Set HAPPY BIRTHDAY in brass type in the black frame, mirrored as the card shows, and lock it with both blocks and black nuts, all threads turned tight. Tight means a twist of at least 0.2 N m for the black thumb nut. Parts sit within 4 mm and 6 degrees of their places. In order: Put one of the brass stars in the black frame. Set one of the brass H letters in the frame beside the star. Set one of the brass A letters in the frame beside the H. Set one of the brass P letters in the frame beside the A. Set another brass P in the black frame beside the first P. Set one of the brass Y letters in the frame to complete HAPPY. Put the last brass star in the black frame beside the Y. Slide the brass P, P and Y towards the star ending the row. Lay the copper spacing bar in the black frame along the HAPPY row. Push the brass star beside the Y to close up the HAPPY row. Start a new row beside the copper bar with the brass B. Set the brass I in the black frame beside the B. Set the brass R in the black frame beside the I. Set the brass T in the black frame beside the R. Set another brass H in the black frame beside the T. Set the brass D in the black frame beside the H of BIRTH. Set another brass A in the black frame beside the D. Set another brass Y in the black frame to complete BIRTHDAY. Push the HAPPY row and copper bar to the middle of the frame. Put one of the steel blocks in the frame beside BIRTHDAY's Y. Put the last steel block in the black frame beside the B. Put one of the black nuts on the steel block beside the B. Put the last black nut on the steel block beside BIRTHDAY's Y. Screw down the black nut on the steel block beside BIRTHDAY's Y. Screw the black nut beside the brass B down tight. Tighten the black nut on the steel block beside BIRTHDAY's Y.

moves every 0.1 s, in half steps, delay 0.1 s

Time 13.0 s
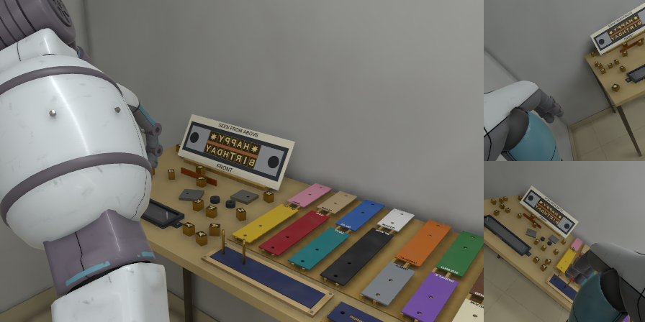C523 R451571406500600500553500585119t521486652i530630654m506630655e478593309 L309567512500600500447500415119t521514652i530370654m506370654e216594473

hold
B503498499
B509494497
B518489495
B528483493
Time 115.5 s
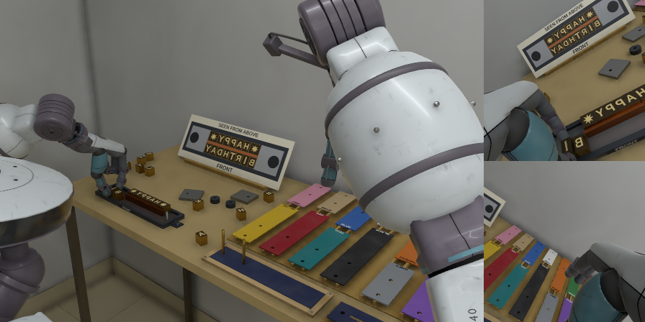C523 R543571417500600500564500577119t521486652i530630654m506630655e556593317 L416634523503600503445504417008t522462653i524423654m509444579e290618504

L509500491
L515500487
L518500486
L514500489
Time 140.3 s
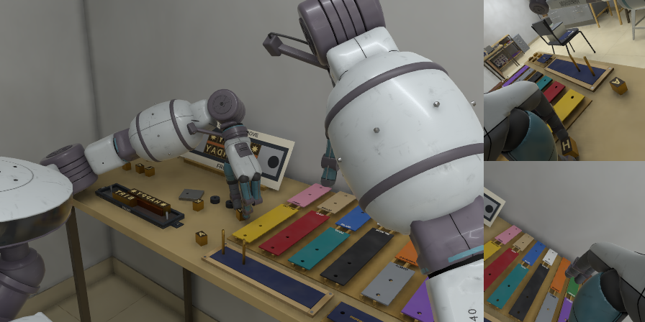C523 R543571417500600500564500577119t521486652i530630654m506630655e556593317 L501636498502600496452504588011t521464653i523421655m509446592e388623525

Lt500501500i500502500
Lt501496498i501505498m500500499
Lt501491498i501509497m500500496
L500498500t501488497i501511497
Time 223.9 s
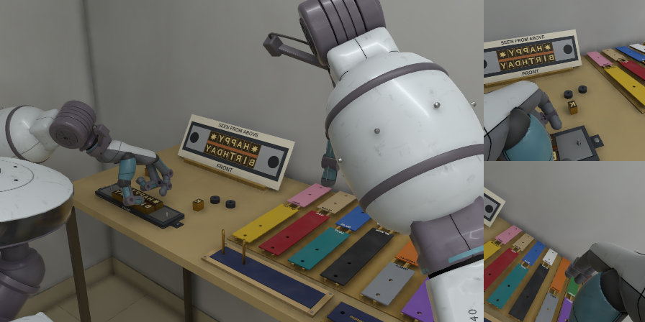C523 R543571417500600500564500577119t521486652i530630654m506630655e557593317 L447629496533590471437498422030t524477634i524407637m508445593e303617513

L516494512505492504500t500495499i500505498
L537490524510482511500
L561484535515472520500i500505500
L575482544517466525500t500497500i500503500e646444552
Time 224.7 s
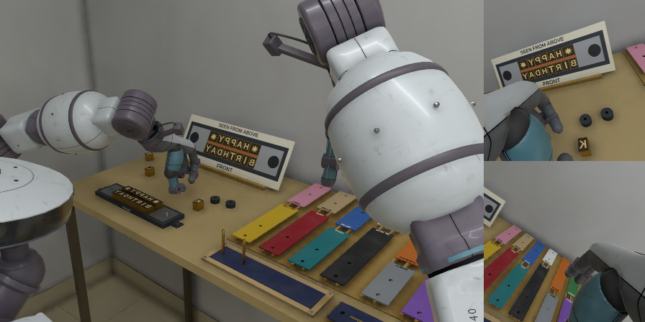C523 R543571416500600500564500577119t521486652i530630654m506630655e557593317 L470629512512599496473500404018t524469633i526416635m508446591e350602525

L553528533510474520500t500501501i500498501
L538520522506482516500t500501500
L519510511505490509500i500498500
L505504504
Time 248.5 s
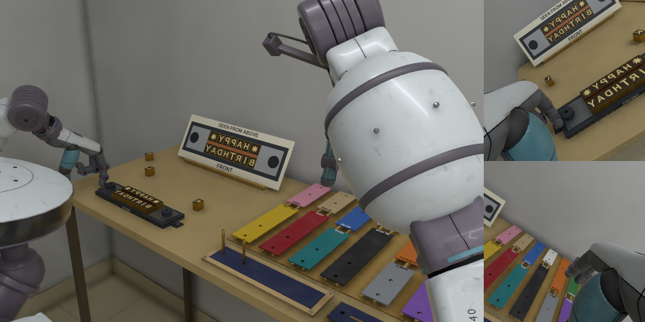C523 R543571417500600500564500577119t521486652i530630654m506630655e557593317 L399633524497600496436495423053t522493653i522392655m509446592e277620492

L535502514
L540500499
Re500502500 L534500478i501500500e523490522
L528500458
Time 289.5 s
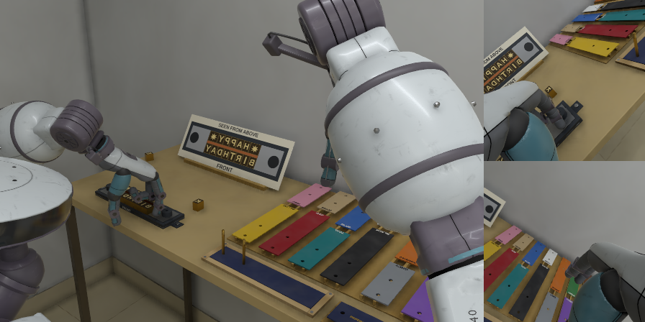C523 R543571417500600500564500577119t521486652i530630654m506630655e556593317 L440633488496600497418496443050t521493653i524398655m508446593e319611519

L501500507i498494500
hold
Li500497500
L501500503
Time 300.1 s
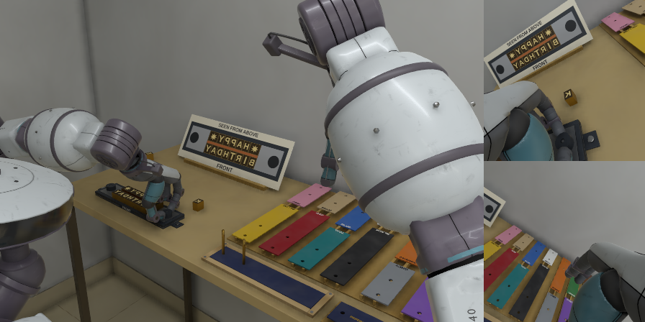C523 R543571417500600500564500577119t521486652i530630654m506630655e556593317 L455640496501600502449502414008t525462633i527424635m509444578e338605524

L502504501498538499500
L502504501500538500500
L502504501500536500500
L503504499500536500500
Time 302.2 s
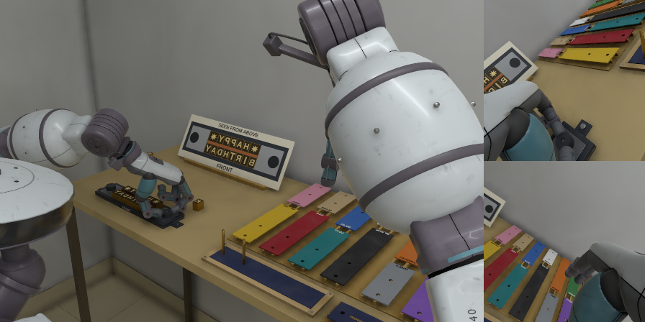C523 R543571417500600500564500577119t521486652i530630654m506630655e556593317 L455639496503600500408502460011t528464633i526422635m509444578e323614521

Li500499500
Lt500505501i500496500
Lt498507501i499492500m500501506
Lt497507501i499492500m500501507
Lt495505500i499496500m500500507
Lt496503500i499500500m500500507
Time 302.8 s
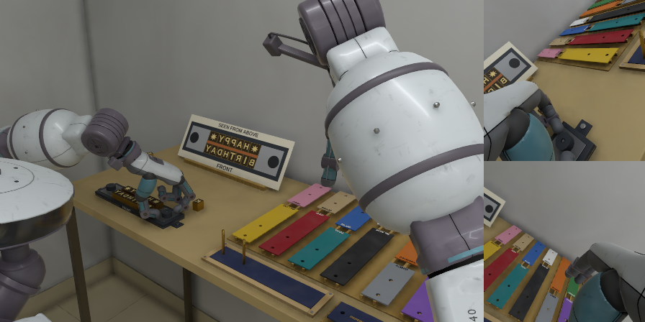C523 R543571417500600500564500577119t521486652i530630654m506630655e556593317 L455639496503600500408502461020t526471633i526414635m509445584e323614521

Lt498500500i499500500m500500508
Lt501496499i501503499m500501504
Lt501491498i501507498m500500498
Lt502488496i502511496
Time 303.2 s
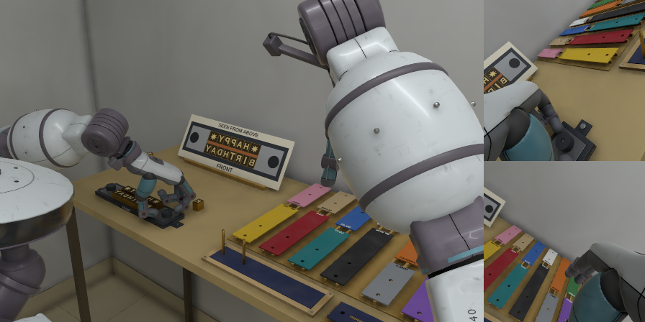C523 R543571417500600500564500577119t521486652i530630654m506630655e556593317 L455640496502600500408502461018t524470633i526416634m509446592e322614521

L500500500500494500500t500501501i499497501m500500502
L501498498502474501500
L499498497501452503500t500506502i499493503
L497500496501432503500t500503501e555468515
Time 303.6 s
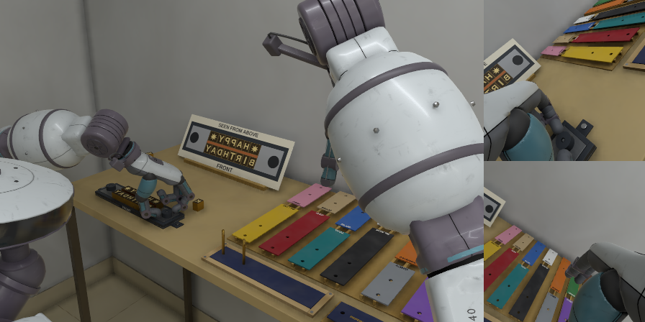C523 R543571417500600500564500577119t521486652i530630654m506630655e556593317 L455639496502600500414502449017t524468633i525416634m509446592e326612522

L497500496502428501500t500501500i500499501
L498502499504442502500
L500504500501464503500t500499500
L498502499501484503500
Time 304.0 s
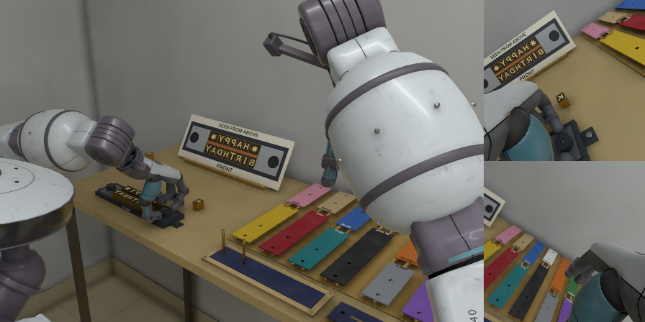C523 R543571416500600500564500577119t521486652i530630654m506630655e556593317 L455639496502600501442502418019t524469633i526415635m509446593e336608524

hold
hold
hold
Lt500498500i500502500
Lt500496500i500505500
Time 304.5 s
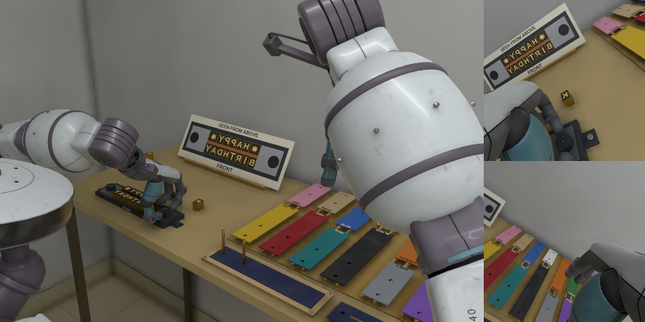C523 R543571417500600500564500577119t521486652i530630654m506630655e556593317 L455639495501600502448502414018t524469633i526415635m509446593e339607524

Lt500496500
L500504500t500497500i500504501
Lt500498500i500504501
Lt500503500i500504501
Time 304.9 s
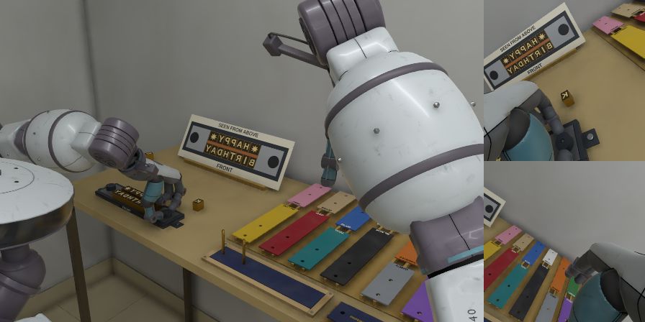C523 R543571417500600500564500577119t521486652i530630654m506630655e556593317 L455639496501600502448502414011t524465633i526420635m509446593e339607525

Li501505500
L500504500t501496498i501504498m500500499
Lt501488496i502509495m500500496
Lt502482493i503514492
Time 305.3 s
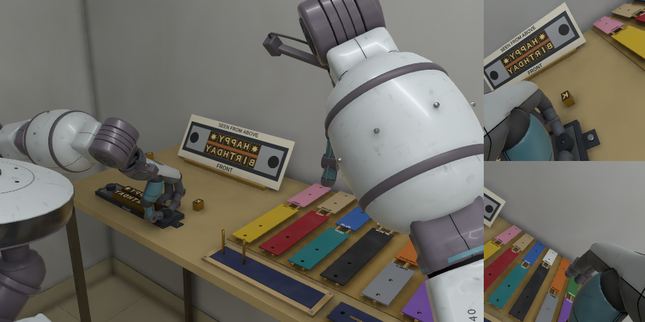C523 R543571417500600500564500577119t521486652i530630654m506630655e556593317 L455640496501600502448502414010t524465633i527424634m509446592e339607525

L500502500500504500500m500500496
L502502501500516500500t502484494i503516493m500500496
L503502499498526499500i502516493m500500496
L504502500498530499500m500500496
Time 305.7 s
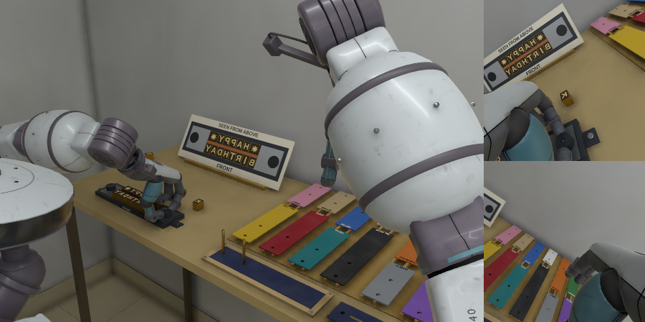C523 R543571417500600500564500577119t521486652i530630654m506630655e556593317 L454640496501600502444502417008t525463632i528424634m509446587e337608524

L504504500500530500500t500484493m500500496
L503504499500530500500
L504504500500530500500m500500496
L505504498500532500500
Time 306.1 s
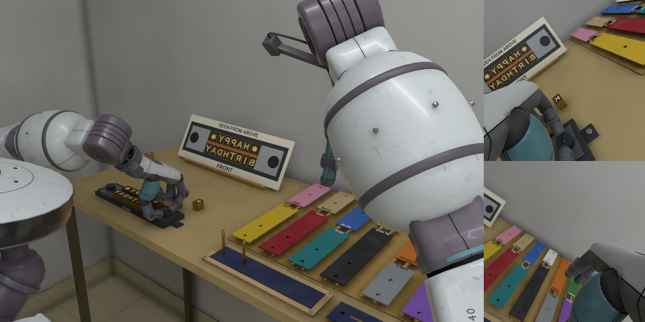C523 R543571417500600500564500577119t521486652i530630654m506630655e556593317 L455639496502600501427502432007t527462633i526424635m509446582e329612523

L505504498500528500500
L504504497m500499499
hold
hold
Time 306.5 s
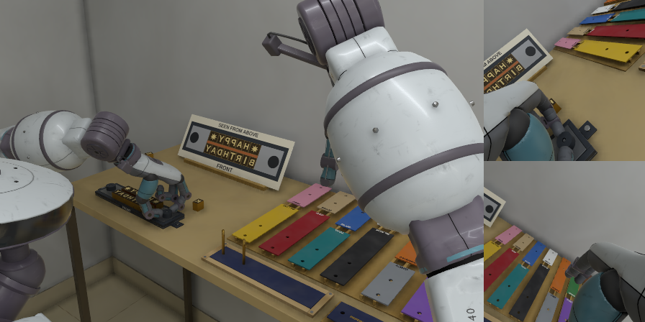C523 R543571417500600500564500577119t521486652i530630654m506630655e556593317 L455640497502600501418503443007t527462633i526424635m509445579e326614522

hold
L500500500500500500500
hold
hold
hold
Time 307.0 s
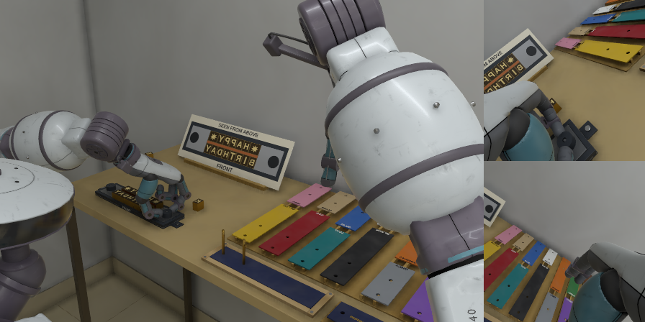C523 R543571417500600500564500577119t521486652i530630654m506630655e556593317 L455639497503600501418503442007t527462633i526424635m509445579e326614522

L500500500500500500500
hold
Lt497485493i503516491
hold
Lt498488495i503513494
Lt500495498i501505498
Lt501500500i500500501
Lt501501500i500499500
Lt500501500i500499500
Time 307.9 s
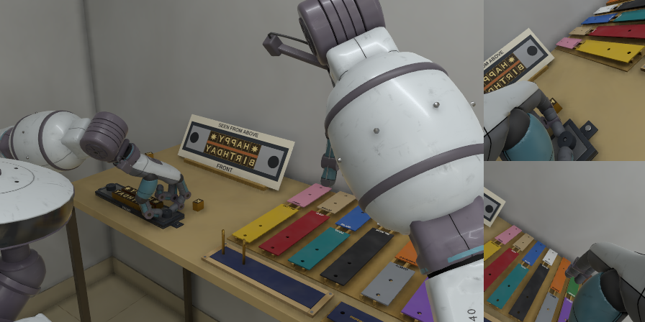C523 R543571417500600500564500577119t521486652i530630654m506630655e556593317 L455639497503600501419503442009t527463633i526423635m509445579e326614522

hold
Lt500503500i500498499
Lt499507501i499492500m500501504
Lt498508501i499491500m500501508
Lt497507500i499495500m500502509
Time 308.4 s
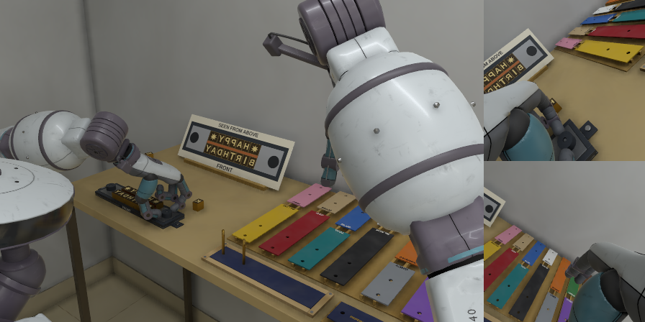C523 R543571417500600500564500577119t521486652i530630654m506630655e556593317 L455639497503600501418503442016t526468633i526417635m509445581e326614522

Lt497504500m500500508
Li500501500m500499506
Lt499498500m500499504
Lt500497499i500503499
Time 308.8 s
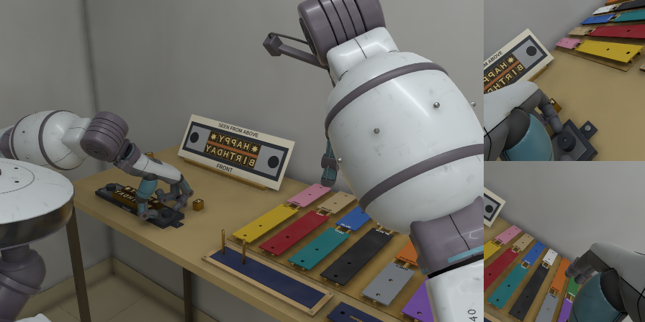C523 R543571417500600500564500577119t521486652i530630654m506630655e556593317 L455639497503600501418503442022t524473633i525414635m509446591e326614522

Lt501491498i501508498m500500497
L500500500t502488497i502512496
L504488497499504502500t500500501i499497501m500500502
L504480495i499492503
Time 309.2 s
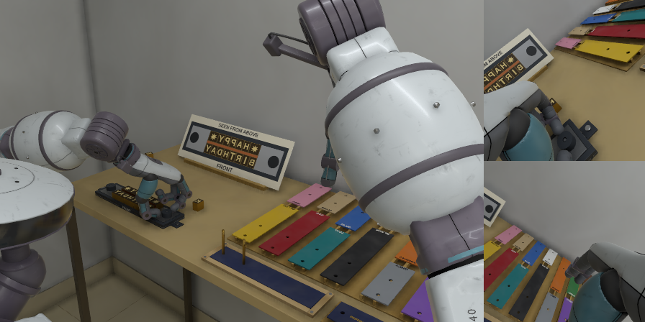C523 R543571417500600500564500577119t521486652i530630654m506630655e556593317 L455639497502600501418503442009t525463631i527423633m509446589e326613522

L502486496500502500500t500506502i499492502m500500503
Lt500502501i500497501
L499500502i499500500
L500496500i500501500
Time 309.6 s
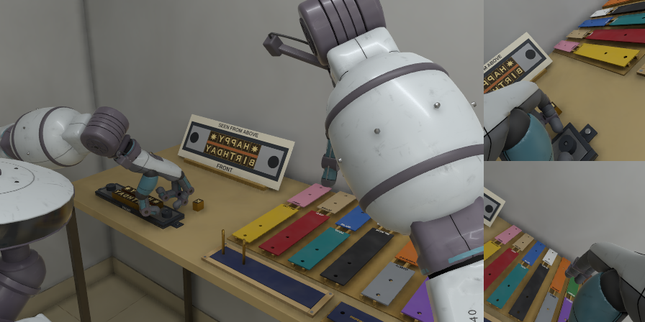C523 R543571417500600500564500577119t521486652i530630654m506630655e556593317 L455637496502600501417502444019t524469634i525414635m509446593e327613522

L500478500
L496460503500498500500
L479452517500488500500
L456458533500478500500
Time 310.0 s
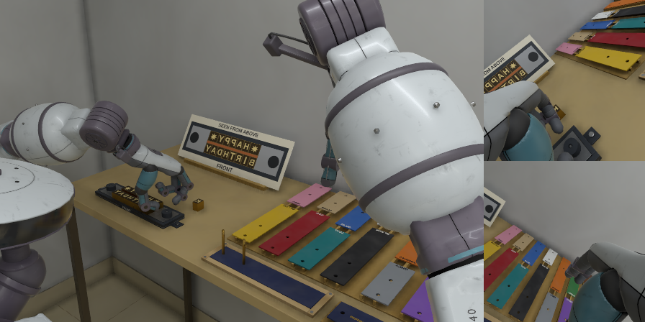C523 R543571417500600500564500577119t521486652i530630654m506630655e556593317 L454631497502600501418502443018t524469634i525415635m509446593e327610522

L430468551500464500500e446488479
L412480565500454500500e434494471
L404486572502450501500e430502470
L402492573501450503500e437508470
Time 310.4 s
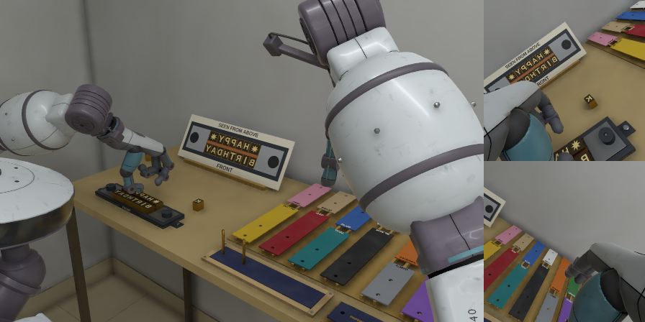C523 R543571417500600500564500577119t521486652i530630654m506630655e556593317 L439625509503600501438502422018t524469634i525415635m509446593e313610517

L402496573501448503500e443510471
L404500572501450503500e447510471
L414516566501454503500
L429532553501462503500
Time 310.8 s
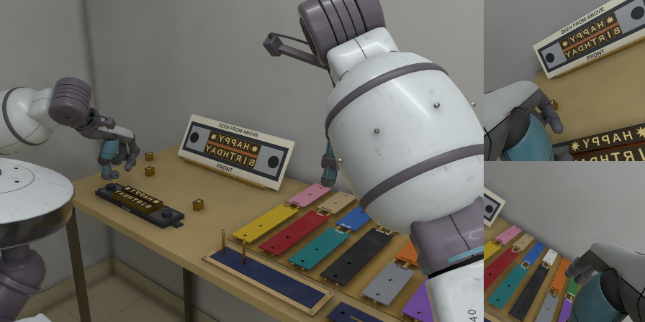C523 R543571417500600500564500577119t521486652i530630654m506630655e556593317 L418624525502600501471502404018t524469634i525415635m509446593e300612510

L460546530501478503500
L487546509
L499530502
L502510501
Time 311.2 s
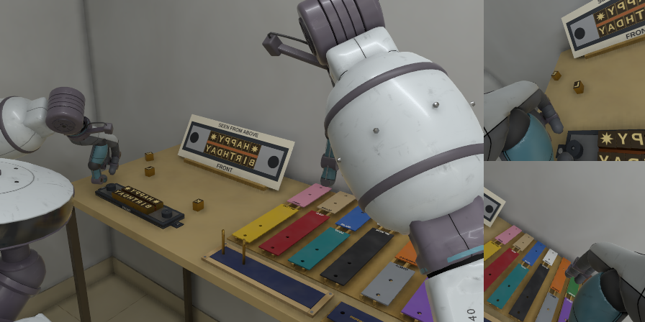C523 R543571417500600500564500577119t521486652i530630654m506630655e556593317 L411633531501600502484502401018t524469634i525415635m509446593e296616508

hold
hold
L499518502
L501532503
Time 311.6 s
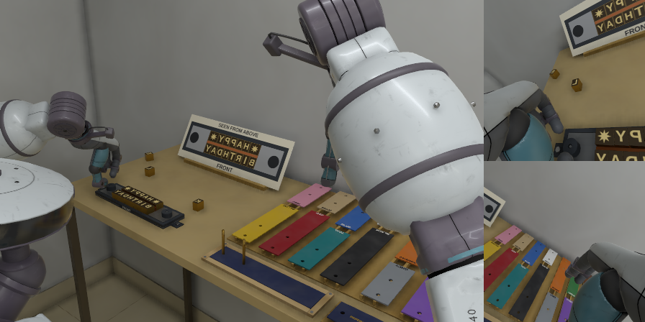C523 R543571417500600500564500577119t521486652i530630654m506630655e556593317 L411633531500600502484502401018t524469634i525415635m509446593e296616508

L501530503
L500518500
hold
L500504500
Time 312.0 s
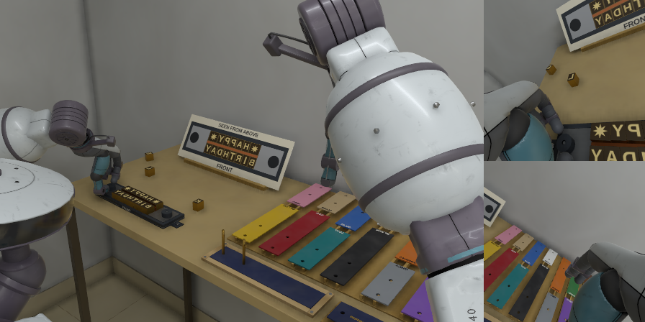C523 R543571417500600500564500577119t521486652i530630654m506630655e556593317 L411639532500600502484502401018t524469634i525415635m509446593e295618507

L500502500
hold
Lt500499500i500501500
L500502500t500495499i500505500
hold
L500504500t500496500i500505500
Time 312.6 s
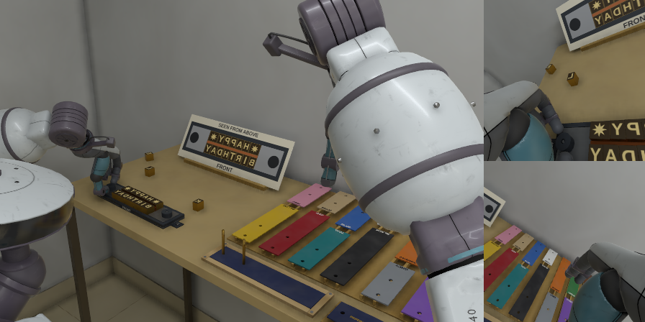C523 R543571417500600500564500577119t521486652i530630654m506630655e556593317 L411639532500600502484502401014t524466633i526418635m509446593e295618507

Lt500503500i500504500
Li500504501
Li500501501
Lt501494498i501504498m500500498
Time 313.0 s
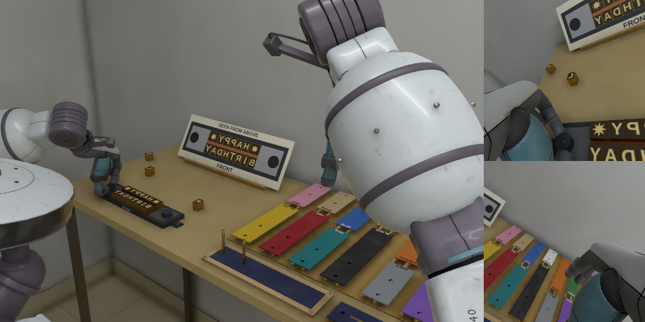C523 R543571417500600500564500577119t521486652i530630654m506630655e556593317 L411639532501600502484502401013t524467633i526423635m509446593e295618507

L501504498500500500500t501487496i502510495m500501496
Lt502483494i503515493
Lm500500496
Lt502484494i503516493m500500496
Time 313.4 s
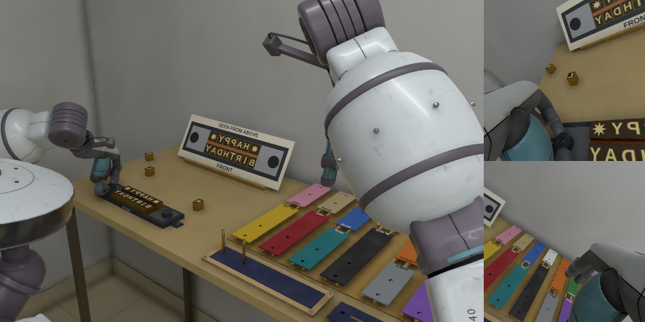C523 R543571417500600500564500577119t521486652i530630654m506630655e556593317 L411640532501600502484502401007t524463632i527424634m509446589e294618507

L502504501500502500500m500500496
L502504501500514500500m500500496
L502504501500528500500m500500496
L503504504500536500500
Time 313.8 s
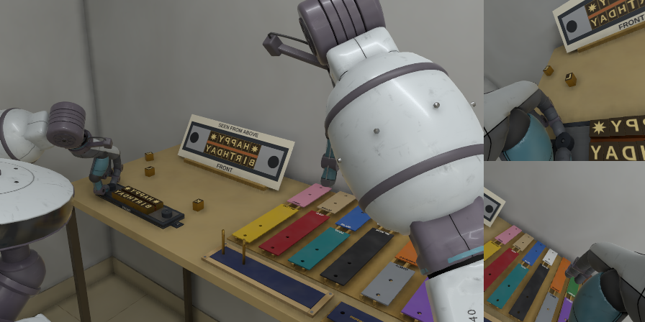C523 R543571417500600500564500577119t521486652i530630654m506630655e556593317 L411639532501600502474503403007t524463633i528424635m509446583e292619505

L504504502500538500500m500500497
L502504501500536500500
L502504501500536500500m500499498
L502504501500538500500
